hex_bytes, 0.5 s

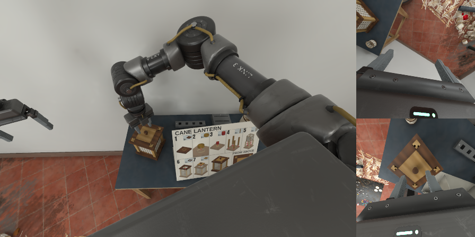R -162 552 348, 0 100 0, 75 0 66, 50. L -508 403 238, 0 100 0, -92 0 -38, 110. Base. Camera 774, 0 81 59, 100 0 0

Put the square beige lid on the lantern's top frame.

7FF80463D8008008008B0800800800800800800000800800800
